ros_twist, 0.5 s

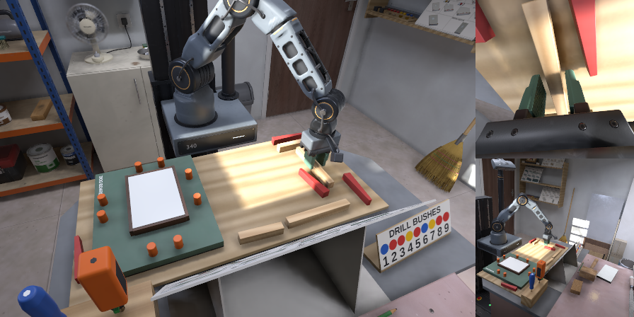R 418 279 894, 0 1 -100, 0 -100 -1, 31. Base. Camera 932 -168 1420, -72 28 -63, 35 94 1

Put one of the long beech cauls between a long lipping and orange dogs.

twist: {linear: {x: 0.000, y: -0.002, z: 0.019}, angular: {x: 0.00, y: 0.00, z: 0.00}}
gripper: {position: 0.014}
cmd_vel: {linear: {x: 0.000, y: 0.000}, angular: {z: 0.000}}
